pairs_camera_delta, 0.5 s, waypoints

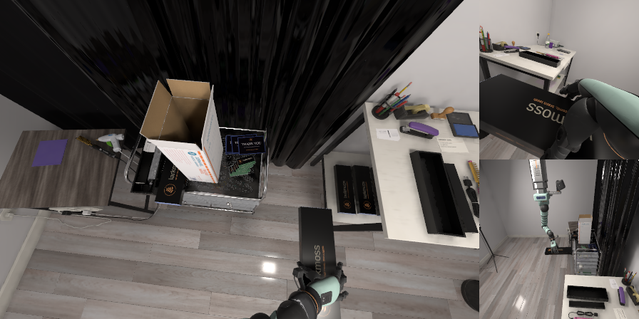R 265 356 617, 14 -5 99, 99 3 -14, 96, tips 12 -15 121, 27 115 120, 5 107 125, -16 109 121, -44 122 85. Base. Camera 798, 0 -36 -93

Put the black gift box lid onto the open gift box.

position x=+0 y=+0 z=+0 rotation rx=+0.0 ry=+0.1 rz=+0.0 thumb thumb_x=-1 thumb_y=+14 thumb_z=+4 index index_x=+1 index_y=+2 index_z=-1 middle middle_x=+0 middle_y=-8 middle_z=+1 ring ring_x=+1 ring_y=-7 ring_z=+2 little little_x=-1 little_y=+1 little_z=-1 | base forward=-1 left=+165 turn_left=+0.0
